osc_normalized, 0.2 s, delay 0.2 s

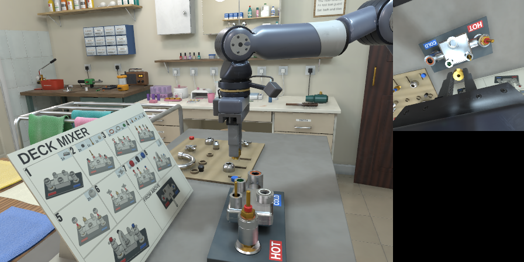R 605 310 189, 0 0 -100, -2 100 0, 25. Base. Camera 473 920 416, 33 -90 -28, -94 -33 -4

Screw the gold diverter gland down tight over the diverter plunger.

[-0.008, 0.032, -0.078, 0.005, 0.002, 0.025, 1.00, 0.000, 0.000, 0.000]
